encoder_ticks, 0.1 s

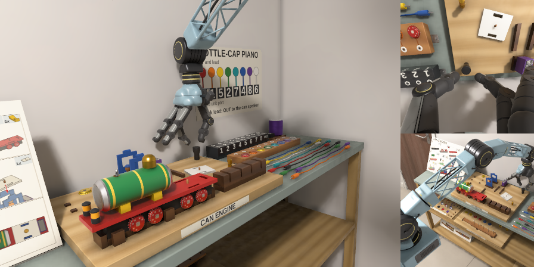R joints 9 68 7 52 -6 61 -93, 955 -91 102, 0 1 -100, 1 100 1, 33, tips 0 -29 176, 30 123 159, 0 27 178, -30 123 159. Torso joints 596. Camera 229 402 280, 80 -57 -19, -59 -81 -6
2150,2818,2126,2637,1977,2743,992,33,0,-29,176,30,123,159,0,27,178,-30,123,159,596

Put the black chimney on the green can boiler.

2149,2816,2123,2647,1974,2732,994,33,0,-29,176,30,125,156,0,27,178,-30,125,157,596
